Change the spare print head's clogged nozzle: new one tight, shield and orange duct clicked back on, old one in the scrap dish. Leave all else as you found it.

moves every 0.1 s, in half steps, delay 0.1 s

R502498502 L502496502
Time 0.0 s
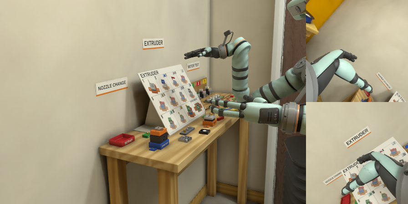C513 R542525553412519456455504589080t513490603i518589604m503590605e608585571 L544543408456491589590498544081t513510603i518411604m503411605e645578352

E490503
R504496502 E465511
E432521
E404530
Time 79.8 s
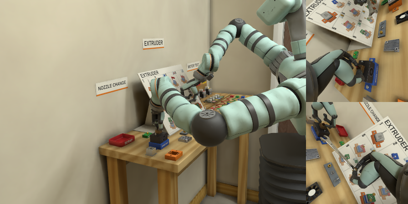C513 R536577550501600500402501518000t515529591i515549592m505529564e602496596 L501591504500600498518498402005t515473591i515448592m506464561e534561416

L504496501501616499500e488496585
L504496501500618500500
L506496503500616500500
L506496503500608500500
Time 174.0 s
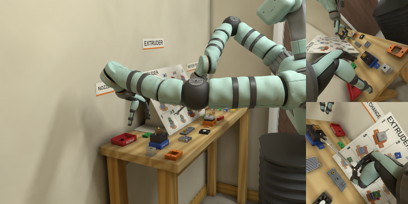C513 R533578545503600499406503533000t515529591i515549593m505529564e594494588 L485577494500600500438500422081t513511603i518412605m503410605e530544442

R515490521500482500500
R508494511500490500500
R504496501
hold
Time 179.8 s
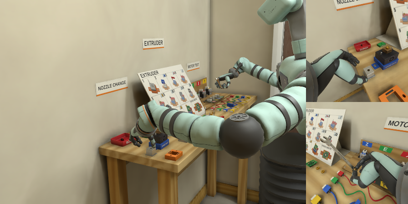C513 R598580651473577442409499542000t515529591i515549593m505529564e673569611 L490595479529584546585500447044t513489605i517432605m504432605e545557390

R555506570510500493500
R555508567511500492500
R552512564516500490500
R552516561521500487500
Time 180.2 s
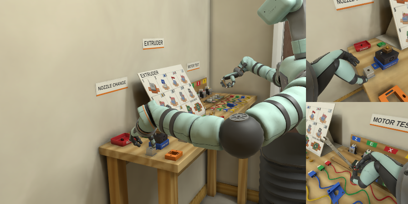C513 R610583668475582448409499542000t515529591i515549593m505529564e668562615 L490595479529584546585500447044t513489605i517432605m504432605e545557390

R551520557527500485500
R548524551531502483500
R544528544533502482500
R539528540533500482500
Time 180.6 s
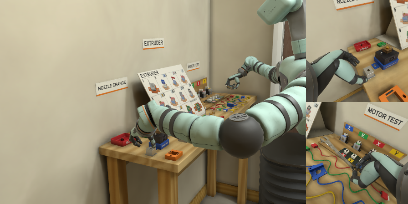C513 R622590682484594469410500544000t515529591i515549593m505529564e663558617 L490595479529584546585500447044t513489605i517432605m504432605e545557390

R538528536533500482500
R534526531531500483500
R527522524527500487500
R520514517518500490500
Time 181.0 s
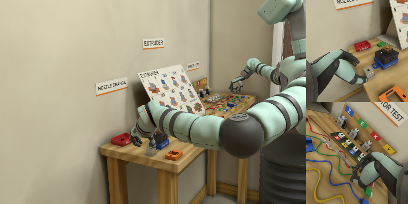C513 R629596690494599489410500544000t515529591i515549593m505529564e665559617 L490595479529584546585500447044t513489605i517432605m504432605e545557390

R511504509511500494500
hold
R500498497
hold
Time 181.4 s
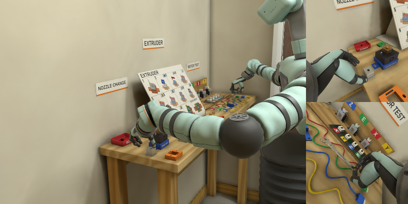C513 R631597692497600496410499544000t515529591i515549593m505529564e667561616 L490595479529584546585500447044t513489605i517432605m504432605e545557390

hold
hold
R500494494 L500498497
L499498496
hold
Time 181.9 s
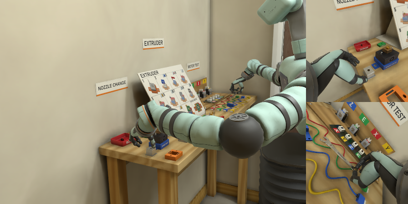C513 R630598692497600496410499544000t515529591i515549593m505529564e667561615 L490595479529584546585500447044t513489605i517432605m504432605e545557390

hold
hold
R501514496 L508508506t500498500i500502500m500501500
R501532496 L514518514500498500500t500493499i500505500m500502500
R501536499500502500500 L517524520t500497500i500502500m500501500
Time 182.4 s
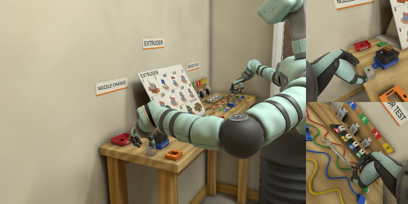C513 R630599692497600496410499544000t515529591i515549593m505529564e667562615 L491596480529584546585500447044t513489605i517433605m504432605e545558390

R501530499 L517524523t500501500i500499500
R500520497500500500500 L514518517
R501512496 L511512511
R501504496
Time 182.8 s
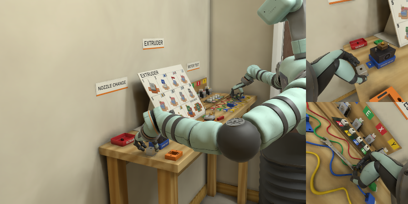C513 R630607692497600496410500544000t515529591i515549593m505529564e666566615 L494601484529584546585500448040t513487605i517434605m504433605e545561392

L503500500
hold
R501496499
hold
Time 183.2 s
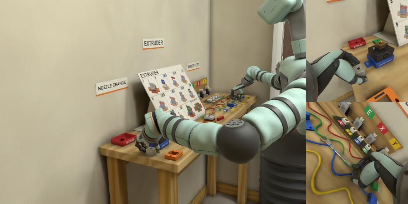C513 R630608692497600495410500544000t515529591i515549593m505529564e666566615 L494602486529584546585500448042t513488605i517433605m504433605e544561392

hold
Rt503521485i505479484
Rt501508496i502492496
Rt500499500i500501500
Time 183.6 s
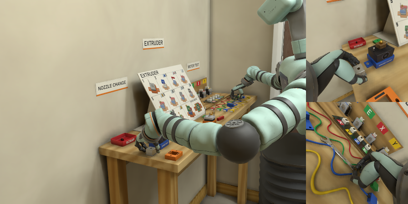C513 R630608692497600495410500544000t515529591i515549593m505529564e666566615 L494602486529584546585500448042t513488605i517433605m504433605e544561392

Rt500498500
Rt500498500i499502500
Rt500498500i499502500
Rt500495499i499506499m500501500
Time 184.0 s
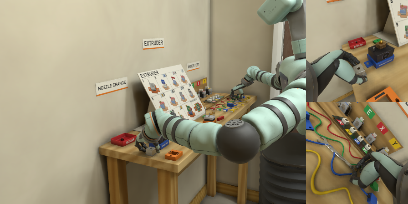C513 R630608692497600496410500544001t515527591i515551593m505529564e666566615 L494602486529584546585500448042t513488605i517433605m504433605e544561392

Rt499494500i499506499m500504500
Rt500496500i500504499m500504501
Rt500499500m501504500
Rm501503499
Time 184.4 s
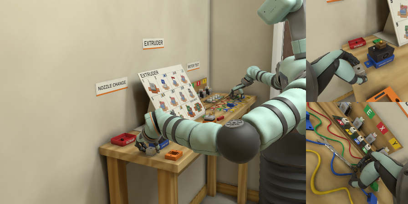C513 R630608692497600495410500544010t515522591i514557592m505532564e666566615 L494602486529584546585500448042t513488605i517433605m504433605e544561392

Ri500499500m500503499
Rm500502499
Rm500502499
hold
Lt500497500i500503500m500502500
Lt500495500i500505500m500505500
Li500505500
Lt500495500i500505500m500505500
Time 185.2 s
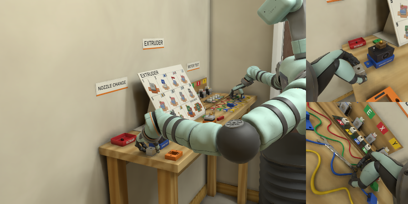C513 R630608692497600495410500544012t515522591i515556592m505537562e666566615 L494602486529584546585500448037t513486605i517436605m504435605e544561392

Lt500496500i500505500m500505500
Lt500496500i500505500m500505500
Lt500496500i500505500m500505500
Lt500496500i500506500m500505500
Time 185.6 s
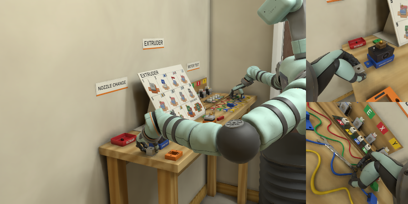C513 R630608692497600495410500544012t515522591i515556592m505537562e666566615 L494602486529584546585500448026t513481605i517442605m504442605e544561392

Lt500500499i500501500m500505500
Lt500492498i500504498m500501499
Lt501484495i500508497m500502498
Lt502477494i500512496m500504498
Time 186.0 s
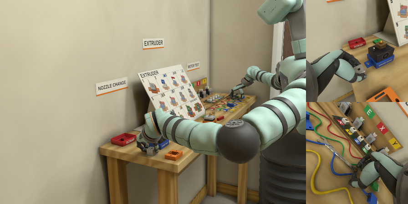C513 R630608692497600495410500544012t515522591i515556592m505537562e666566615 L494602486529584546585500448023t513481604i517445605m504445605e544561392

Lt502480494m500506498
Li499513496
hold
hold
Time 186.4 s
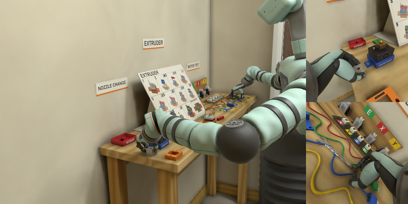C513 R630608692497600495410500544012t515522591i515556592m505537562e666566615 L494602486529584546585500448021t513478604i518445605m503444605e544561392

R501472496 L500474497
R504446493500500503500 L500448497
R520430477503500514500 L503424500
R537422463507502524500 L506410506
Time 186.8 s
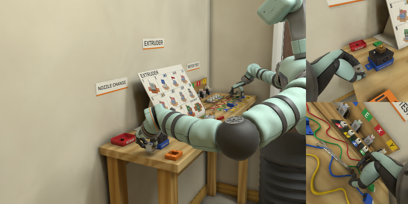C513 R631603692497600495410499544012t515522591i515556592m505537562e668564615 L494597485529584546585500448021t513478604i517445605m503444605e544559392

R550422454508504531500e572528456 L517422531
R554424449508504537500e567532451 L527444558
R550430451510502535500e557528452 L529470569
R544436456508502531500 L529490569
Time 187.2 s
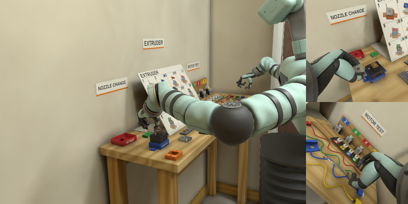C513 R640586683474597502414476546012t515522591i515556592m505537562e684569605 L497581493528584546585500448021t513478604i517445605m503444605e540551395

R534452466504502524500 L524504550
R523468477503500517500 L514508526
R511482486 L507504510
hold
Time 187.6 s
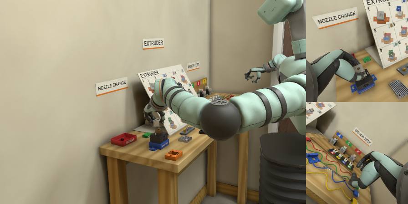C513 R647575676457590507421459546012t515522591i515556592m505537562e691572598 L502581504529584546585500448021t513478604i517445605m503444605e537552403

hold
hold
hold
L506506500496500516500
L511516503494498531500
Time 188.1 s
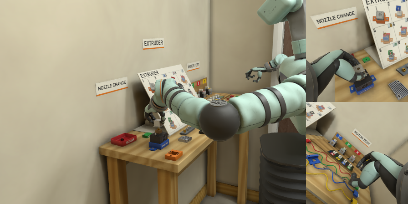C513 R647575676457590507421459545012t515522591i515556592m505537562e692572598 L502582505529584546585500448021t513478604i517445605m503444605e537553403

L511514503496498527500
L508508500497500517500
L504504499
L500502497500500503500
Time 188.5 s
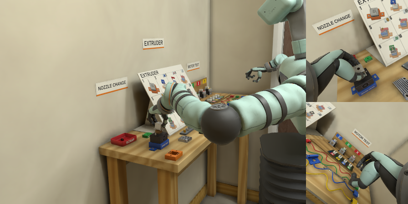C513 R647575676457590507421459545012t515522591i515556592m505537562e692572598 L503585506512590543584513448021t513478604i517445605m503444605e537555402

L497502497
L494500497
L493498496
L496498496500500497500
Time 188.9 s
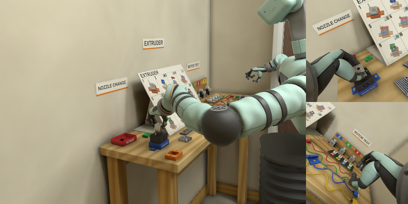C513 R647575676457590507421459545012t515522591i515556592m505537562e692572598 L502586505511590543584514448021t513478604i517445605m503444605e537556403

L496500496501500490500
L494502497503500483500
L497504497506500480500
L500506497506500480500
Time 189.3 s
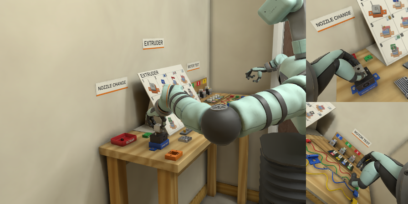C513 R647575676457590507421459545012t515522591i515556592m505537562e692572598 L502587505518588543585509448021t513478604i517445605m503444605e537555403

L500506497503500489500
L501506499
L503506497
L503504497
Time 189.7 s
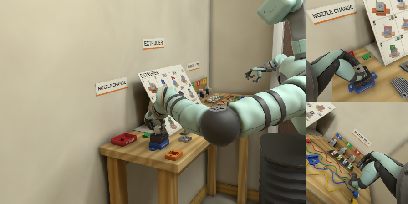C513 R647575676457590507421459545012t515522591i515556592m505537562e692572598 L502589505526585546585502448021t513478604i517445605m503444605e537556403

hold
L500500497
Lt500481494m500506497
hold
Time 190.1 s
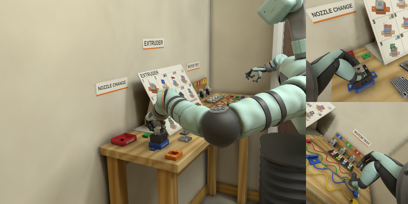C513 R647575676457590507421459545012t515522591i515556592m505537562e692572598 L502590505526585546585502448021t513478604i517445605m503444605e537557403

hold
Lt500490498i500506498m500503499
Lt501500500i500501500m500500501
Lt500501500i500499500m500499500
Lt500501500i500498500m500498500
Lt500502500i500498500m500498500
Lt500502500i500497500m500497500
Lt500508500i500492500m500492500
Lt500512500i500487500m500487500
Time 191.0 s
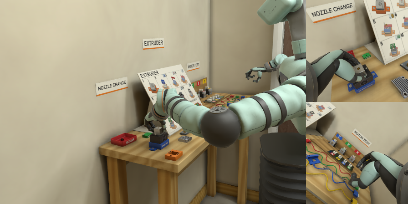C513 R647575676457590507421459545012t515522591i515556592m505537562e692572598 L502590505526585546585502448028t513481604i517441605m503441605e537557403

Lt500516500i500483500m500483500
hold
hold
Li501498500
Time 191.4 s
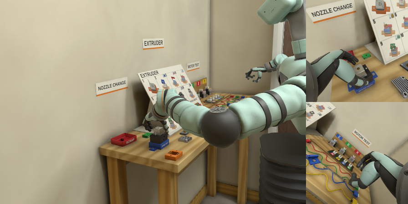C513 R647575676457590507421459545012t515522591i515556592m505537562e692572598 L502590505526585546585502448062t513497605i517423605m503423605e537557403

hold
Lt500501500
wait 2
L501496499
L503494497
L499484493
L494470486
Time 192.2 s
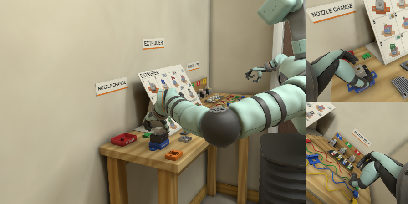C513 R647575676457590507421459545012t515522591i515556592m505537562e692572598 L502589505526585546585502448064t513499604i518423605m503423605e537556403

L497464469497500500500
L506464446492500503500
L516478431487500507500
L527498422482500510500
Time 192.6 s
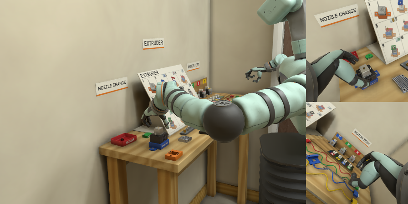C513 R647575676457590507421459545012t515522591i515556592m505537562e692572598 L501583498525587543586501448064t513499605i518423605m503423605e539551398

L532510421480500511500
L534514424482502510500
L531522432482502507500
L524536448486500506500
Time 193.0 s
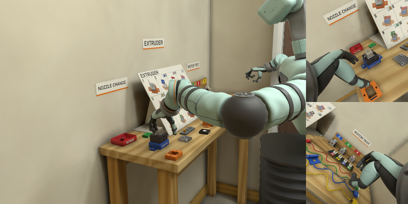C513 R647575676457590507421458545012t515522591i515556592m505537562e692572598 L508585481517594531585501448064t513499605i518423605m503423605e546545386

L514538466490500504500
L507532484
L503520494
hold
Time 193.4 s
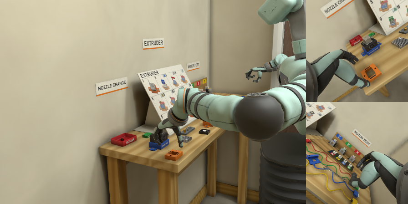C513 R647575676457590507421459545012t515522591i515556592m505537562e692572598 L511594474515596523585500448064t513499605i518423605m503423605e550545381

hold
L501498499
hold
L503504500t500497500i500501500m501501500
L508516506t500492500i499505500m501503500
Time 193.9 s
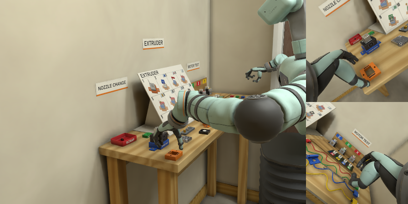C513 R647575676457590507421459545012t515522591i515556592m505537562e692572598 L511594474515596523585500448064t513499605i518423605m503423605e550546381

L513526510501498501500t500499500i500501500m500501500
L513532513i500499500
L513528513
L508520509
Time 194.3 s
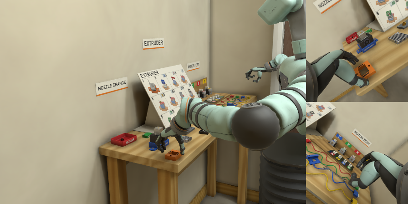C513 R647575676457590507421459545012t515522591i515556592m505537562e692572598 L513601476514596524586500449060t513497605i518424605m503424605e549550382

L506512506
hold
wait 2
Lt500495500i500504500m500505500
hold
